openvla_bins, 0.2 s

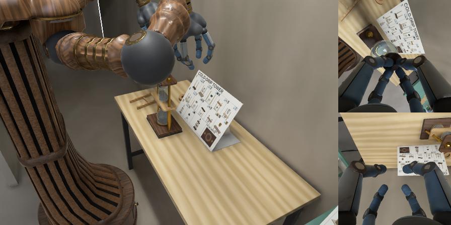R 99 -202 944, 27 75 60, 38 -66 65, 62, tips 0 -41 178, 41 0 178, 0 41 179, -40 1 179. L -35 -346 1187, 41 75 51, 72 -61 32, 16, tips 0 19 179, 18 0 178, 1 -17 178, -17 -1 179. Base. Camera 1642, 0 -82 -58

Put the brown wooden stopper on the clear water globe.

128 128 128 128 128 128 82 128 128 128 128 128 128 128 128 128 128 128 128 126 128 129 128 125 132 2 128 128 128 128 128 128 128 128 128 128 128 128 128 128 128
